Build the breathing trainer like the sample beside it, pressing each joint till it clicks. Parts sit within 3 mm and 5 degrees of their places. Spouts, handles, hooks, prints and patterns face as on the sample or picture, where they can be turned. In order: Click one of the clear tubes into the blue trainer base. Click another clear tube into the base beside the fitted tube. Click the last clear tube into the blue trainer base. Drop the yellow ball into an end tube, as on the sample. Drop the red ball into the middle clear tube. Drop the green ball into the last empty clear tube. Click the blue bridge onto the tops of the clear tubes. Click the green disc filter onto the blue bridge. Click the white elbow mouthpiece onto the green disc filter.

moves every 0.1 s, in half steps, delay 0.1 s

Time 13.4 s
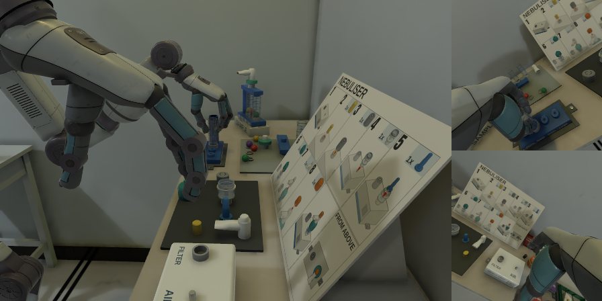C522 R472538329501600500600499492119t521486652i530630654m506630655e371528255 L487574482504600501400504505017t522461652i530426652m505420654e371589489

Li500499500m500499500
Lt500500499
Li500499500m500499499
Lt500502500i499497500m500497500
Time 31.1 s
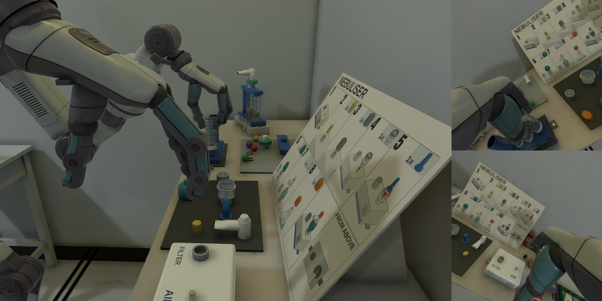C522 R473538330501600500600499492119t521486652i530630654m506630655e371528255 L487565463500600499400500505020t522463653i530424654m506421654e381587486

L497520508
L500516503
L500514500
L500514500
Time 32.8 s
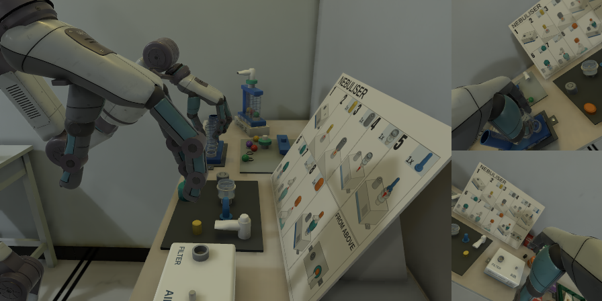C522 R472538329501600500600499492119t521486652i530630654m506630655e371528255 L486573465504600502400504505019t522462652i530425654m506420653e373589487

hold
Lt500500499i500499500
Lt500501500m500499500
Lt500503500i500497500m500497500
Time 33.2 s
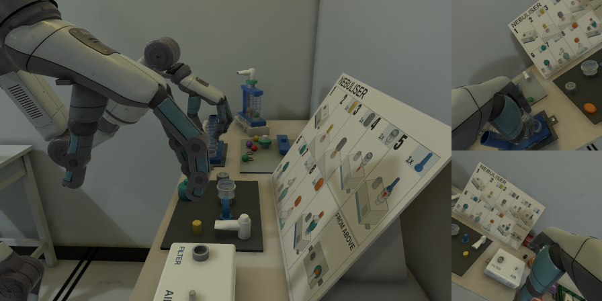C522 R473538330501600500600499492119t521486652i530630654m506630655e371528255 L486573465503600501400502505023t522464652i530423654m506419653e373589487

Lt500503500i500497500m500496500
Li500497500m500498500
L500498500i500497500
L500484500t500503501i500494501m500498501
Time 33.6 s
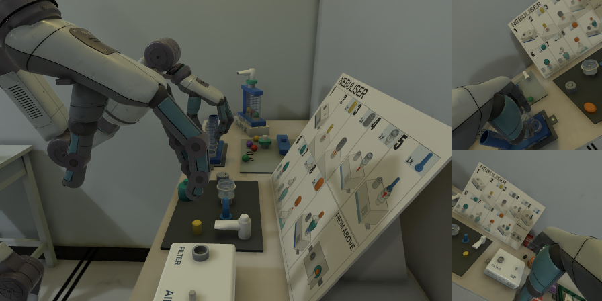C522 R473538330501600500600499492119t521486652i530630654m506630655e371528255 L486573465502600501400502505029t522467652i530420654m506415653e373589487

L500468500t500504501i500494501
L503444503500502500500m500497501
L506426506500504500500
L523420523499508501500
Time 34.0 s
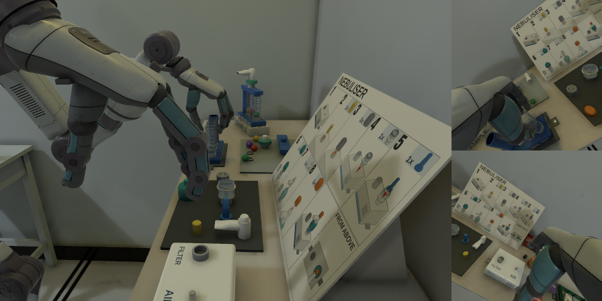C522 R473538330501600500600499492119t521486652i530630654m506630655e371528255 L487567465502600501400502506036t522470653i530414655m506414654e378587488

L540434542499510501500t500498500i500502500m500501500
L556466559499510501500t500496500i500504500m500504500
L566500569499510501500
L569524572499512501500m500500501e524478530
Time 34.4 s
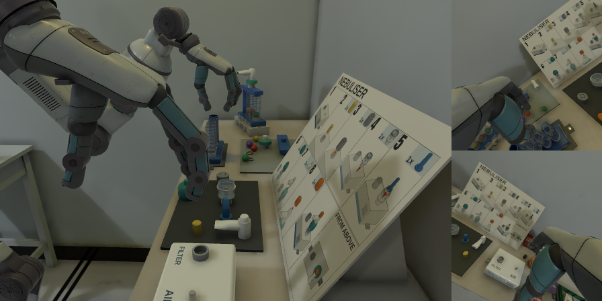C522 R473538330501600500600499492119t521486652i530630654m506630655e371528255 L494554473502600501401502512034t522469653i530415655m506414654e391580493

L568536571500512500500t500492499i499505499m500501500e517482525
L565544568500510500500t499500500i500501500m501500500
L564548567500510500500t500496499i500503499m500503499
L562554565500510500500t500503500i500498500m500502500
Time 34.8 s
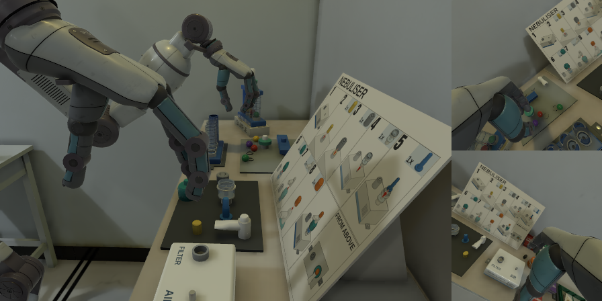C522 R473538330501600500600499492119t521486652i530630654m506630655e371528255 L508560487500600500402500520025t522464653i530420654m506416654e396575499

L559558562499510499500
L551564554499510499500t500503501
L542562542501510499500
L527552527501506499500
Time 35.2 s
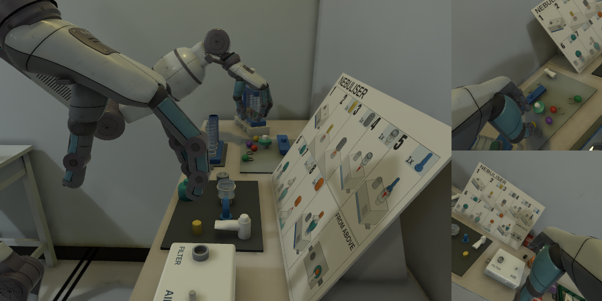C522 R473538330501600500600499492119t521486652i530630654m506630655e371528255 L520572500499600499404500527028t522466653i530418654m506418654e399571504

L513538513501504499500
L503522503
L500508500
hold
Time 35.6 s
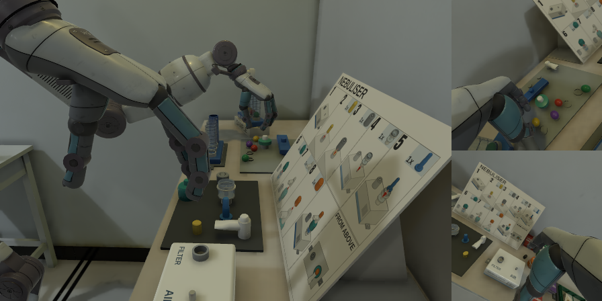C522 R473538330501600500600499492119t521486652i530630654m506630655e371528255 L524580504499600499405500531028t521467653i530418654m506418654e399570506

hold
L500512500499500499500
L500522500
L500534500
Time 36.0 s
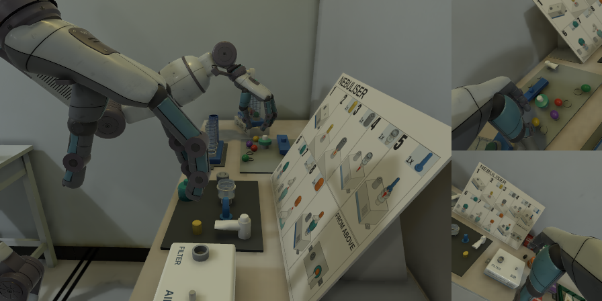C522 R473538330501600500600499492119t521486652i530630654m506630655e371528255 L524580504500600499405500531028t521467653i530418654m506418654e399571505

L501538501t500497500m500502500e490510487
L500536500t500498500i500499500m500501500
L500526500t500495499i500502500m500501500
L500514500t500499500i500500501m500501500
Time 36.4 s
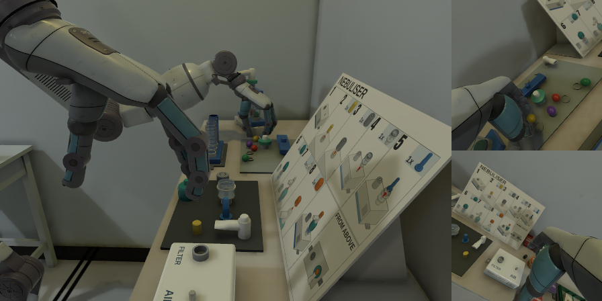C522 R473538330501600500600499492119t521486652i530630654m506630655e371528255 L524588504500600499405501531026t522465653i530418654m506419654e397573503

Li500499500m499500500
L500500500t500497500i500501500m500501500
Lt500492498i500504498m500503499
Lt501491498i500505499
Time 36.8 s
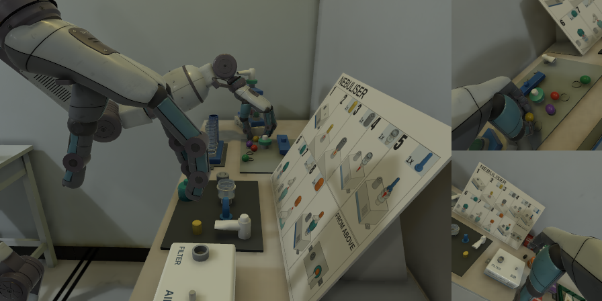C522 R473538330501600500600499492119t521486652i530630654m506630655e371528255 L524589504500600499405501531023t522462653i530418654m506420654e396573503

Lt501493498i500504499m500503499
hold
L500490500t500496499i500504499
L499474499i500505499m500501500
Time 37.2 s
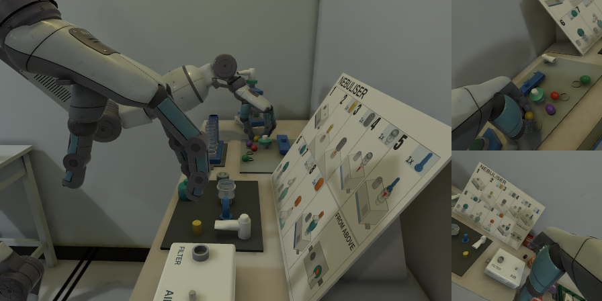C522 R473538330501600500600499492119t521486652i530630654m506630655e371528255 L524589504500600499405501531015t522457652i530420654m506423653e396573503

L494450497500502500500
L486428491500506500500t501496499
L470412484500508500500m500501500
L452414474500508500500
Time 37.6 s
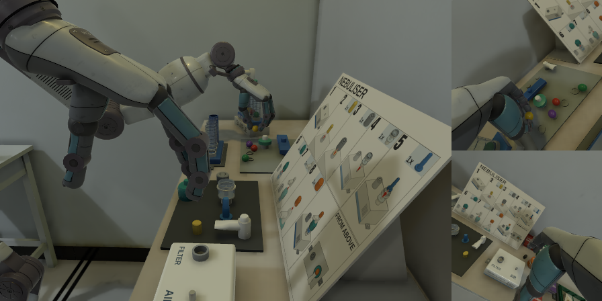C522 R473538330501600500600499492119t521486652i530630654m506630655e371528255 L522578503501600499406501533015t521458652i530420654m506424653e398571505

L434426465499508501500t501495499e487508504
L419442459500508503500e476516499
L411458453500508503500i500505499
L407468452499508501500
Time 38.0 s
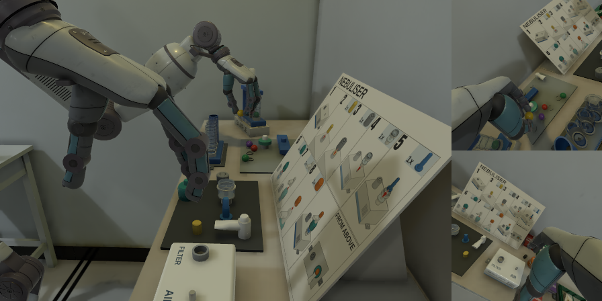C522 R473538330501600500600499492119t521486652i530630654m506630655e371528255 L508563495501600500408501539014t521457652i530420654m506424653e395573507

L410482452499508501500m500501500
L419492459499508501500i499506499
L442506467499506504500
L470520484e477516489
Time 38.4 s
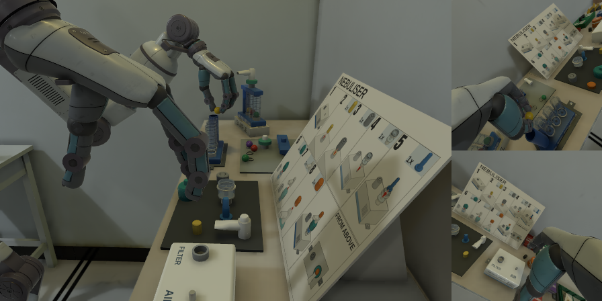C522 R473538330501600500600499492119t521486652i530630654m506630655e371528255 L490559486502600499410502544014t521457652i530421654m506425653e385578506

L492524494t502494499
hold
hold
hold
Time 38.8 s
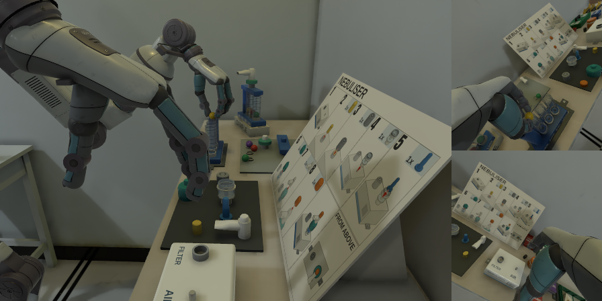C522 R473538330501600500600499492119t521486652i530630654m506630655e371528255 L488562485500600499410500544014t521457653i529421655m506425653e382580505

hold
L499502501t501493498i500507498m500501500
L497502503t501495499i500505499
Lt500498500i500502500
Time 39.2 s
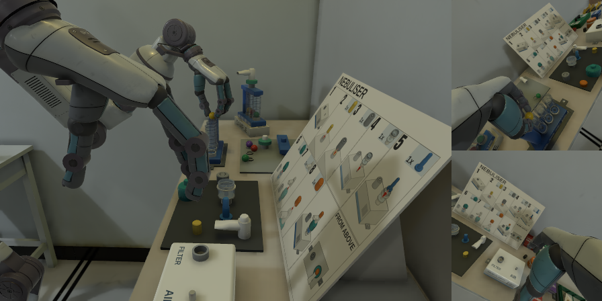C522 R473538330501600500600499492119t521486652i530630654m506630655e371528255 L488563485500600499410500544013t521457653i530421655m506426653e382580505

Lt500501500i500499500m500499500
Lm500498500
Lt500501500i500499500
Lt500501500i500499500m500498500
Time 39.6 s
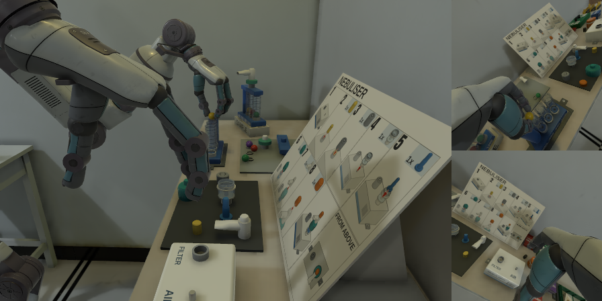C522 R473538330501600500600499492119t521486652i530630654m506630655e371528255 L487563485500600499410500544016t521459653i530419655m506425653e381580505

Li500499500m500498500
hold
L501498501t500503500
L506490500t500506500i500497500m500495501
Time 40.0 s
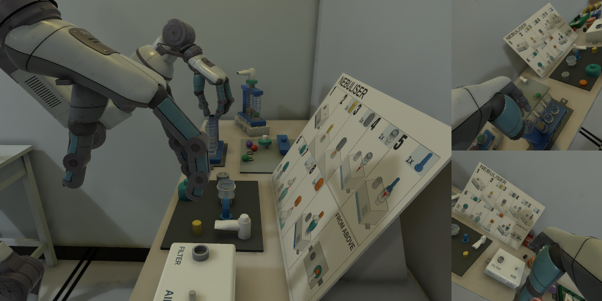C522 R473538330501600500600499492119t521486652i530630654m506630655e371528255 L487563485500600499410500544018t521460653i530418655m506423653e381580505

L517480497500502500500t500506500i500498500
L544484493500506500500i500499500
L571496489500508500500i500501500
L588510486500508500500
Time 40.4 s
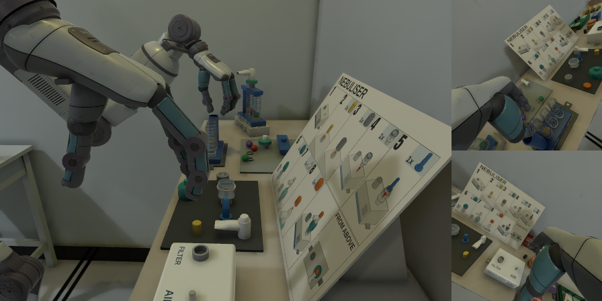C522 R473538330501600500600499492119t521486652i530630654m506630655e371528255 L494560484500600499412500547028t521466653i530417655m506418654e386578505

L593522486500510500500m500499500e558476482
L589538487500510497500
L578552487500510497500
L557566492500508497500
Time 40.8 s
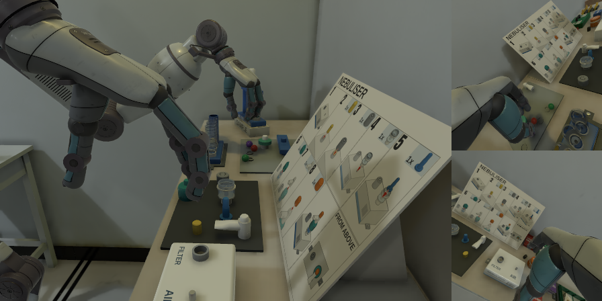C522 R473538330501600500600499492119t521486652i530630654m506630655e371528255 L512566482499600499415500553028t521466653i530417655m506417654e399572503

L537570494500508497500
L517560497
L506540497500504497500
L500520497
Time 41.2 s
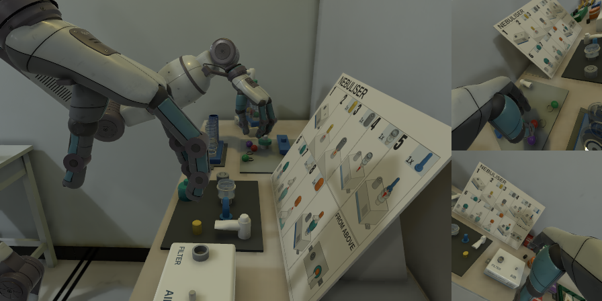C522 R473538330501600500600499492119t521486652i530630654m506630655e371528255 L519578481500600499417500556028t521466653i530417655m506417654e400572501

L499508499
L500500500500500500500
hold
L500502500
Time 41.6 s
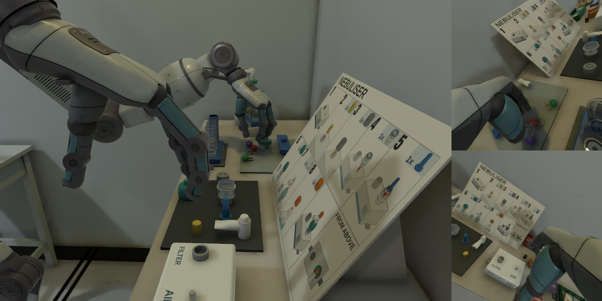C522 R473538330501600500600499492119t521486652i530630654m506630655e371528255 L519580480500600499418501557028t521466653i530417655m506417654e399573501

L500510500
L500520500
L500532500e490510490
L500540500t501499501i500502500m500501501
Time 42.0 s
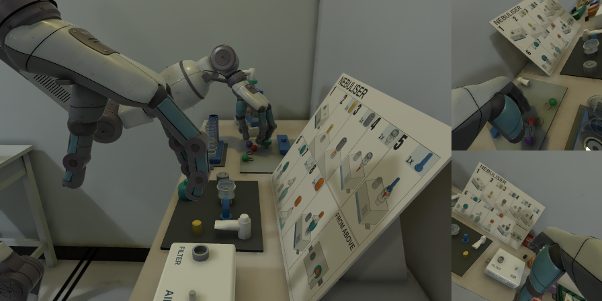C522 R473538330501600500600499492119t521486652i530630654m506630655e371528255 L519583480500600499418501557028t521466653i530417655m506417654e398573501

L500536500t501499500m500500501
L500526503t501495499i500504499m500502499
L500512503t500499500i500501500m500501500
L500504500m500502500
